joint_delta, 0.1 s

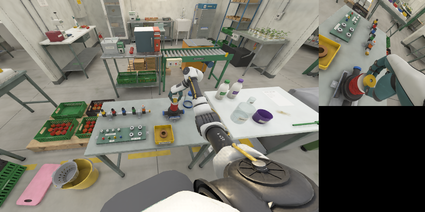R joints 44 28 67 56 -99 -63, 559 -358 150, -1 0 -100, 47 88 -1, 25, tips 15 25 124, 24 65 126, 6 66 125, -10 40 65, -22 40 59. Torso joints 462. Base. Head -22 46. Camera 68 -34 685, 64 -26 -72, -38 -93 0

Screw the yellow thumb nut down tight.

R396511659431609779483t503523493i498490496m500487495r500500497l501500498 B500500500
